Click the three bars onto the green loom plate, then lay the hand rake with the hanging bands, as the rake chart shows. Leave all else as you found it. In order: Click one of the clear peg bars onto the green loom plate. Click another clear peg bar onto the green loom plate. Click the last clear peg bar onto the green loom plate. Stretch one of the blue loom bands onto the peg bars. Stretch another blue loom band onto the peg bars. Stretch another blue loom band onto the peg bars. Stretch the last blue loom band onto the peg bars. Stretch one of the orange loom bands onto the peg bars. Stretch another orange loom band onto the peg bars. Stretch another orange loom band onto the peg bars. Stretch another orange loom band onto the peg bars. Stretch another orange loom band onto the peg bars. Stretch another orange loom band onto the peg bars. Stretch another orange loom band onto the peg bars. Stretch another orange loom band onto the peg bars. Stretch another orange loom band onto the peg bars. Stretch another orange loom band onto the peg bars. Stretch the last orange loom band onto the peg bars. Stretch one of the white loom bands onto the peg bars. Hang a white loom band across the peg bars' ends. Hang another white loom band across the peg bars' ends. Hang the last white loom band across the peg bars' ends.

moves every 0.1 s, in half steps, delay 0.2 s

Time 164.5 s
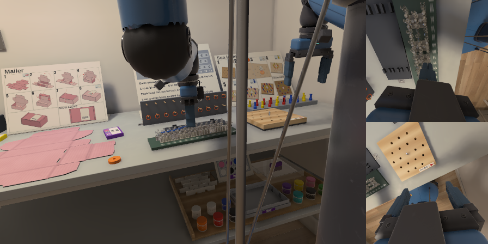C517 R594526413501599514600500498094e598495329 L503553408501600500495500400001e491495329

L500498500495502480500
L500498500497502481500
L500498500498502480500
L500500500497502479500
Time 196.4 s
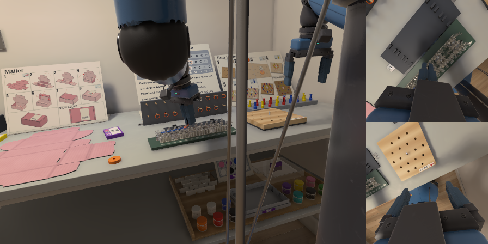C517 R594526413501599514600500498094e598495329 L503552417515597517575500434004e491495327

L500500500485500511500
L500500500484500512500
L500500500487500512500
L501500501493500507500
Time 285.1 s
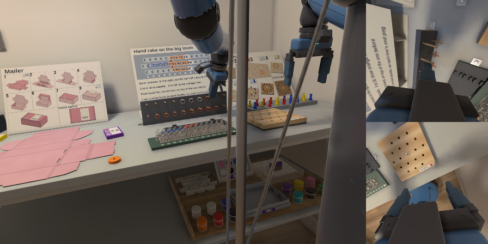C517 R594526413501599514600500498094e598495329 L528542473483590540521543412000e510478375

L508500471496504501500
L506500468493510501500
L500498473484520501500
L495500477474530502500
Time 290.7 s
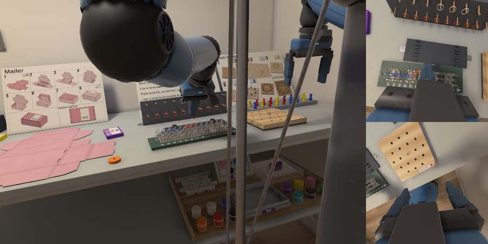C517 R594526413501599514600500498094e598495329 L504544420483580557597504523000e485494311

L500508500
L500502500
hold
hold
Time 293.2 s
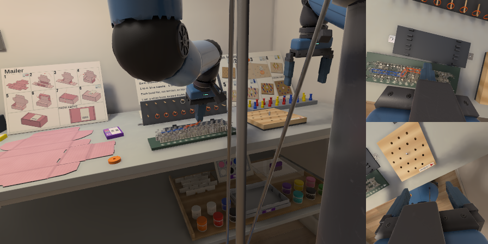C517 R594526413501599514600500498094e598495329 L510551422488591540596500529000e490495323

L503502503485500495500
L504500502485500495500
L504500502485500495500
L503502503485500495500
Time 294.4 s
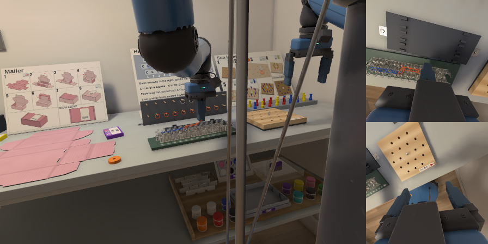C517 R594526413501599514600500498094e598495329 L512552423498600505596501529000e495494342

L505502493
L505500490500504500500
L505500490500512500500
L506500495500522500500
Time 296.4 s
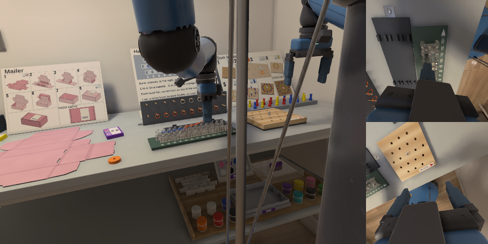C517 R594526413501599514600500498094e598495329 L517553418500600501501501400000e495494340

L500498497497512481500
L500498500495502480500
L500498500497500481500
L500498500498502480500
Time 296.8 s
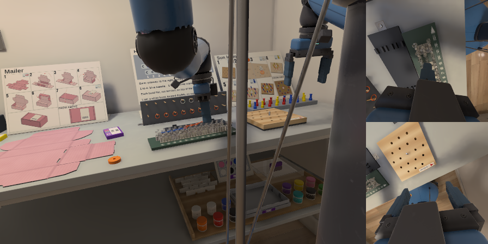C517 R594526413501599514600500498094e598495329 L517552417510599498481500402000e494494340

L501498499497502479500
L501498499495502480500
L500498500495502480500
L500500500497502479500
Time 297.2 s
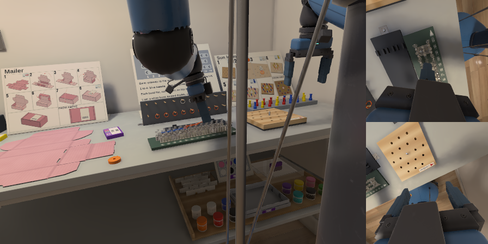C517 R594526413501599514600500498094e598495329 L517552417523597495480500402000e493494340

L500500500497502479500
L500498500497502481500
L499498499498502483500
L499498496498502486500
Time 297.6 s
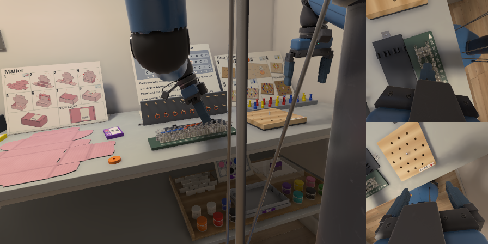C517 R594526413501599514600500498094e598495329 L517552417540591491479500402000e492494342

L497500494
L499500493499500499500
L499500490
hold
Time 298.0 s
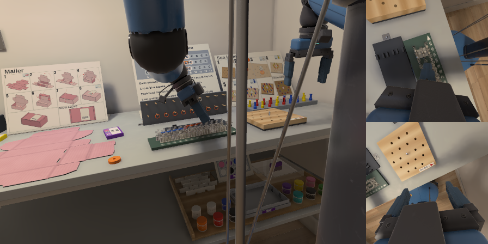C517 R594526413501599514600500498094e598495329 L516552416547588489477500403000e491494343

hold
hold
L501500499500500500510
L501500499500500500507
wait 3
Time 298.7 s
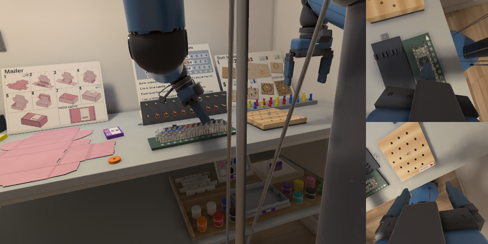C517 R594526413501599514600500498094e598495329 L516552415547588489478500403000e491494342

hold
hold
L501500504
L503498506501500504500
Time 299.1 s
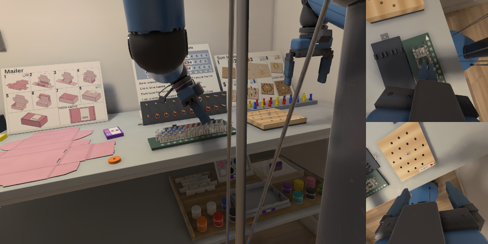C517 R594526413501599514600500498094e598495329 L516552415547588489478500403004e491494342

L503498503504502516500
L501500501508504523500
L500502500507504526500
L501502499507504526500
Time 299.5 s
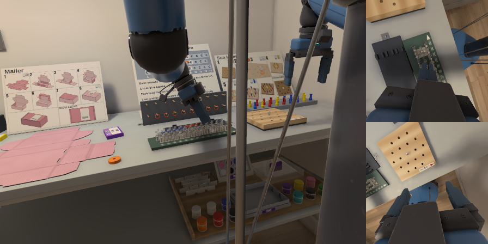C517 R594526413501599514600500498094e598495329 L516552416542590490477500403004e491494342

L501500499507506526500
L500500500507504526500
L500500500507504526500
L500500500505506526500
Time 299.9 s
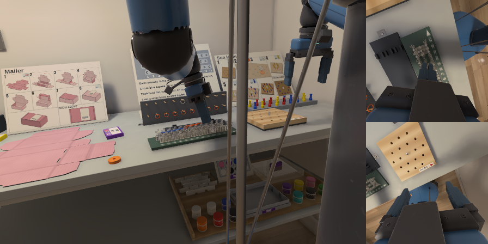C517 R594526413501599514600500498094e598495329 L517552416526596494474501404004e493494340

L500500497503508524500
L500502497505520517500
L497500497504538507500
L497500497501548501500
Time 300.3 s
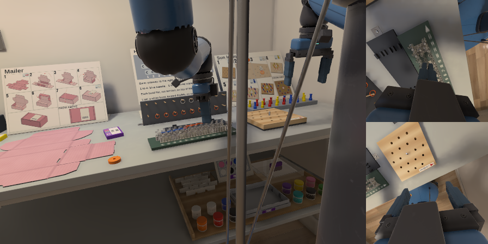C517 R594526413501599514600500498094e598495329 L517552416504600499469500405004e494494339

L497500497500552500500
L496500496500554500500
L496500496500554500500
L496500498500554500500
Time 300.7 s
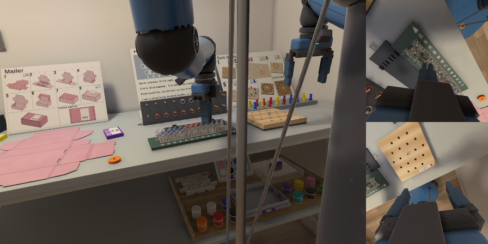C517 R594526413501599514600500498094e598495329 L516552415500600500439500421004e494494338

L497500500500554500500
L496500498500554500500
L496498498500552500500
L496498498500552500500
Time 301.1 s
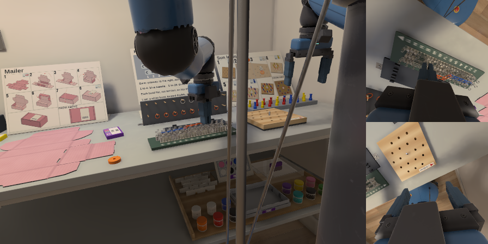C517 R594526413501599514600500498094e598495329 L515553415500600500412500453004e494494338

L496500501500552500500
L496500501500540500500
L499498501500518500500
hold
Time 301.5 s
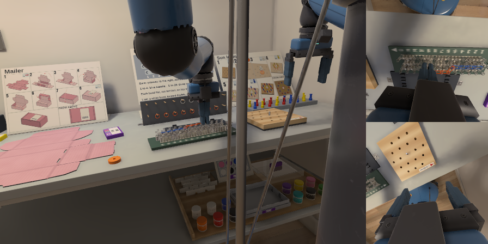C517 R594526413501599514600500498094e598495329 L514553415500600500400500492004e494495337

hold
hold
L500494500500498500500
L501488499500494497500
L501492499502474490500
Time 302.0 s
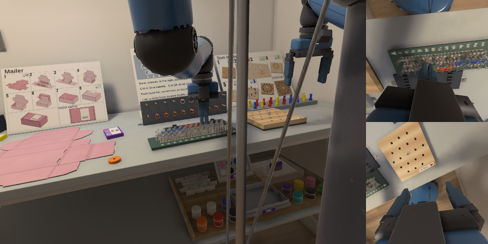C517 R594526413501599514600500498094e598495329 L514552415500600500400500500004e494494337

L500498500502452482500
L501500501501438475500
L503498503501432472500
L501498504497430470500
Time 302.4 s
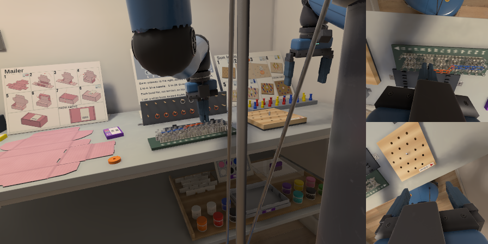C517 R594526413501599514600500498094e598495329 L514551415508600502402508480004e493495336

L501498504493432469500
L500498506489432467500
L498496507486434467500
L497496506482436465500
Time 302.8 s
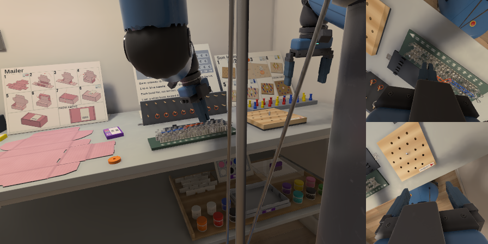C517 R594526413501599514600500498094e598495329 L515551416528596508430526434004e491495331

L497496506479436465500
L495496507475438464500
L493498507473442462500
L491496508472446463500
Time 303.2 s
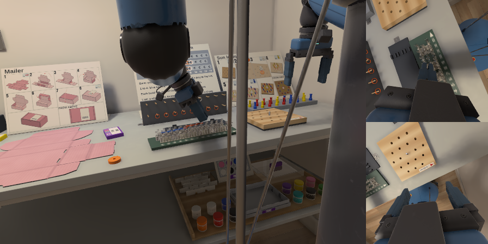C517 R594526413501599514600500498094e598495329 L514550417545588513472528408004e491495329

L493498507473454468500
L496504504481472479500
L499510501492488491500
L500512500
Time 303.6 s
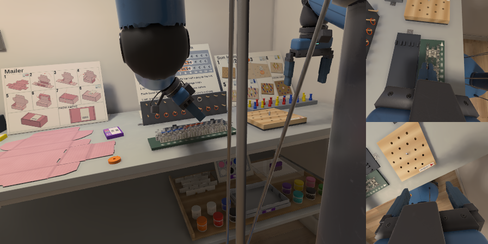C517 R594526413501599514600500498094e598495329 L512549419562576519524505403004e490495329

L500512500
hold
hold
L501494499
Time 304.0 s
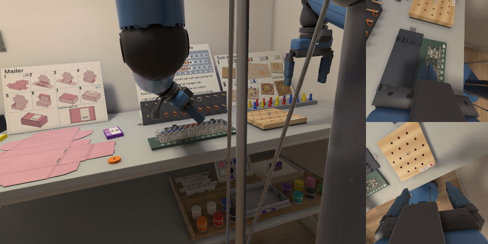C517 R594526413501599514600500498094e598495329 L512552419564574520530500404004e490495330

L501486499
L500482500
L500482500
hold
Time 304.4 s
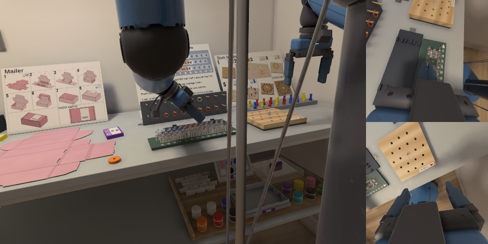C517 R594526413501599514600500498094e598495329 L512550419564574520529500404004e490495330

hold
hold
L500498500
hold
hold
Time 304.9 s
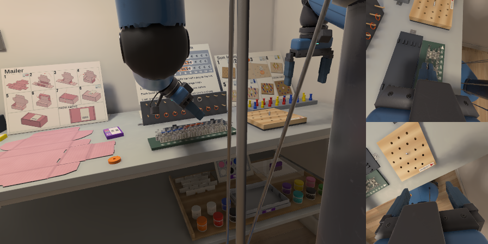C517 R594526413501599514600500498094e598495329 L512548419564574520529500404004e490495329

L503480506500500503495
L509464516502498509500
L525470539505496520500
L540482561506496533500
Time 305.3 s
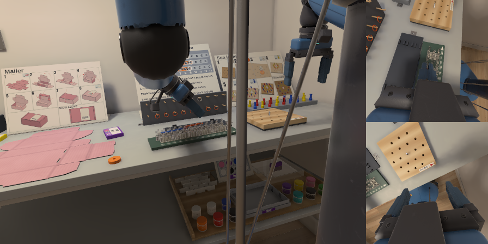C517 R594526413501599514600500498094e598495329 L513546419563575520529500404004e490495330

L548488576508496541500
L549492580508494544500
L550492581508494544500
L550492581511494544500
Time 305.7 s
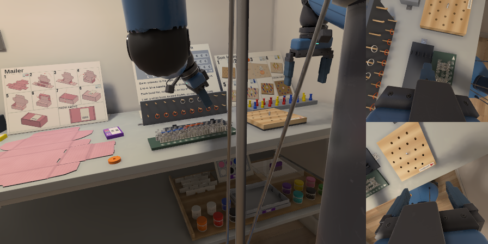C517 R594526413501599514600500498094e598495329 L522541434540588526531514406000e491495337

L549492580511494544500
L548492578510494543512
L545498578508494541500
L538506571507494537500
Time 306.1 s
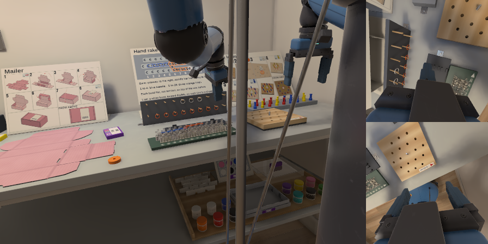C517 R594526413501599514600500498094e598495329 L533540452508594534527531409000e500490354

L522518553506498524500
L504530534504500513500
L494536520
L491532514
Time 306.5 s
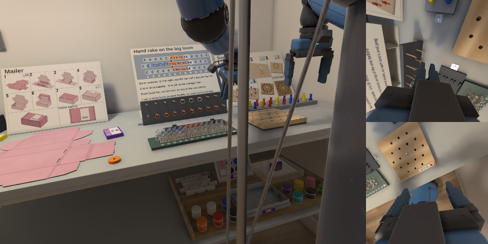C517 R594526413501599514600500498094e598495329 L541543466485591539521542412012e513481370

L493520507
hold
hold
hold
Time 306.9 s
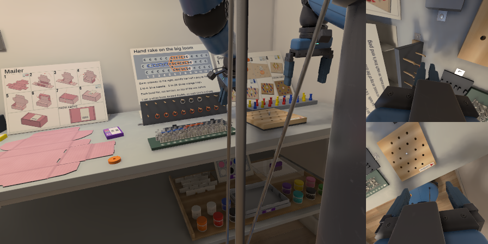C517 R594526413501599514600500498094e598495329 L540548468484590540521542412012e515477375

hold
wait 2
L500500500
L500502500
hold
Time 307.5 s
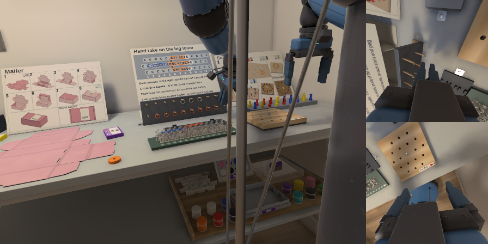C517 R594526413501599514600500498094e598495329 L540548468484590540521542412012e515477375

hold
hold
L498504513
L495508524
L493510528500498500500
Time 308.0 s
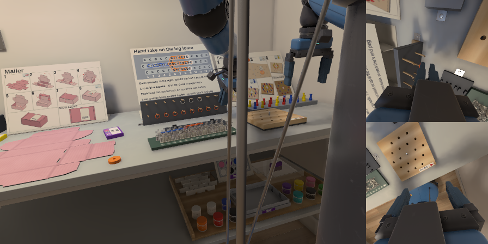C517 R594526413501599514600500498094e598495329 L540549468484590540521542412012e515477375

L493512525
L495512518
L497514511
L497512506
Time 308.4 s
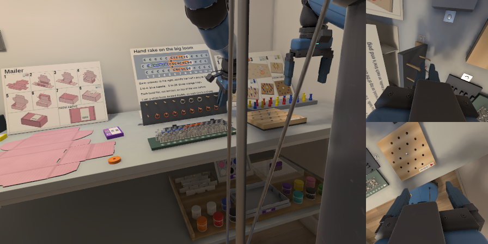C517 R594526413501599514600500498094e598495329 L538551474484591539522542412012e517471382

L497508503
L497508503500500500497
hold
hold
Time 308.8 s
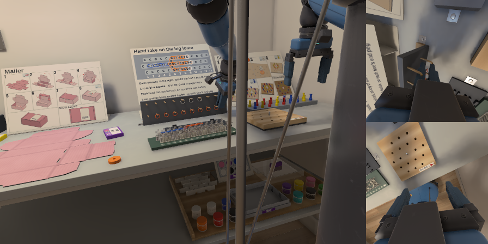C517 R594526413501599514600500498094e598495329 L538553475484590539522542412012e517468385

hold
hold
L497504500499500501500
hold
hold
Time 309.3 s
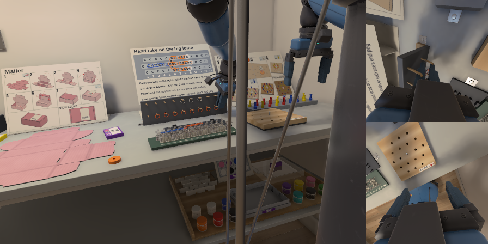C517 R594526413501599514600500498094e598495329 L538553476484590540522543412012e517468385

hold
hold
L499502499499500501496
hold
hold
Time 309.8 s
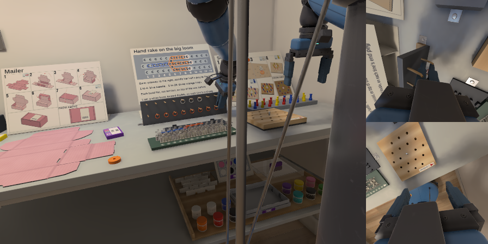C517 R594526413501599514600500498094e598495329 L537554476484590540522543412009e518468386

hold
L505504493497502500497
hold
hold
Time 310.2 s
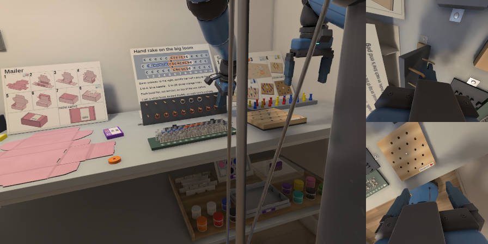C517 R594526413501599514600500498094e598495329 L537553477483590540522543412002e518467387

hold
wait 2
L500500497
hold
L501500499
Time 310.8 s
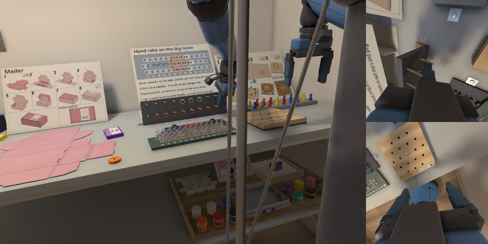C517 R594526413501599514600500498094e598495329 L537554476484591539521542412000e518467387

hold
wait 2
L500500500500500500512
hold
hold
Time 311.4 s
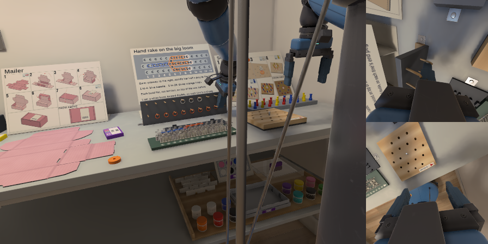C517 R594526413501599514600500498094e598495329 L538554476484591539521542412000e518467386

hold
hold
hold
hold
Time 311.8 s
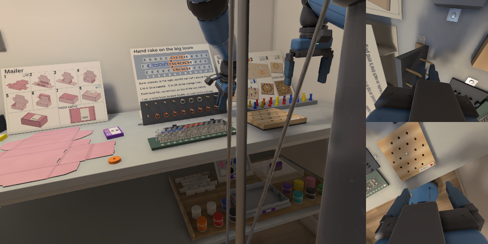C517 R594526413501599514600500498094e598495329 L538554476484591539521542412012e518467387

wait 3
L499498499500500500488
hold
L500500500
hold
hold
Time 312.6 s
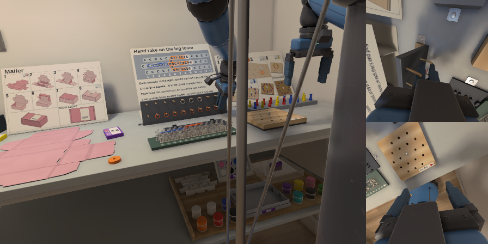C517 R594526413501599514600500498094e598495329 L537554476484591539521542412012e518467386

hold
hold
hold
L500498500501500499512
hold
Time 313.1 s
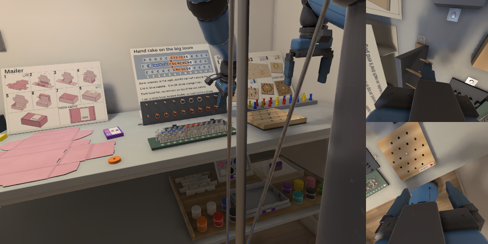C517 R594526413501599514600500498094e598495329 L538554476484591539521542412000e518467386

hold
hold
hold
hold
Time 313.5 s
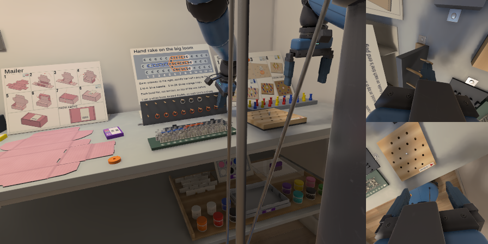C517 R594526413501599514600500498094e598495329 L538554476484590540522542412000e517468386

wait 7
L500500500500500500497
hold
hold
hold
hold
L500498500501500501497
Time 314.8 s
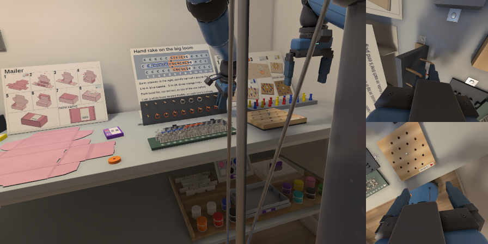C517 R594526413501599514600500498094e598495329 L538554476484591539522542412011e517468386

hold
L501500499500500500500
hold
hold
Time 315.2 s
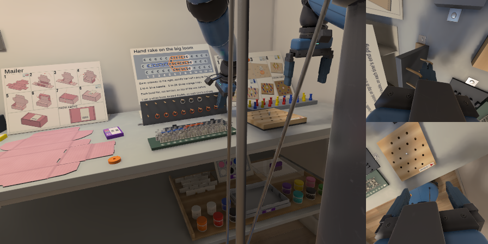C517 R594526413501599514600500498094e598495329 L538554476484590540521543412001e518468386

L499500499500500500496
hold
hold
L500498500
hold
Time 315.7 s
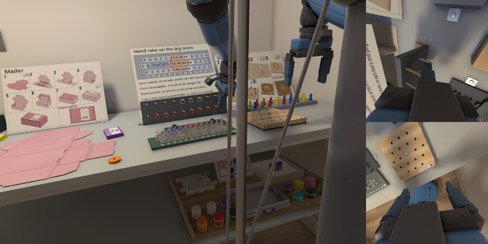C517 R594526413501599514600500498094e598495329 L537554475484590540521542412000e517468386

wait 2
R500500500500500500460 L500500500500500500512
R500500500500500500460
R500500500500500500460
hold
R500498500500500500460
R500498500500500500460
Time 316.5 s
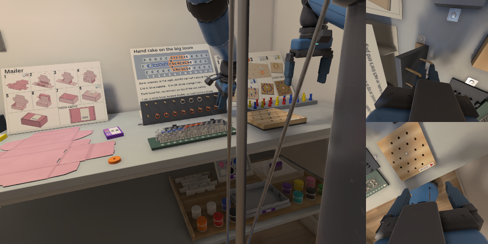C517 R594526413501599514600500498084e598495329 L537554476484590540521542412012e518468386

R500500500500500500460
R499500499500500500460
R499500499500500500460
R501500499500500500473
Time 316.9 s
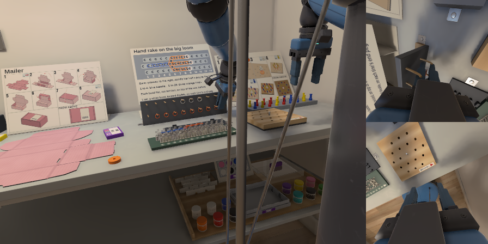C517 R594526413501599514600500498047e598495330 L537554476484590540521542412012e518468386

hold
R500498500
hold
hold
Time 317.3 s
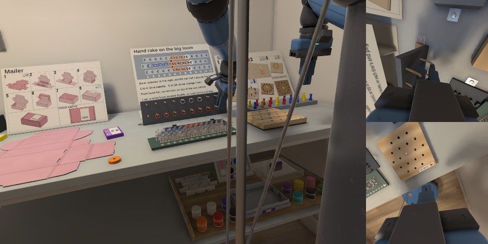C517 R594526413501599514600500498002e598495329 L537554476484590540521542412012e518468386

hold
hold
hold
L500498500
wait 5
L500500500500500500494
hold
hold
L500498500
hold
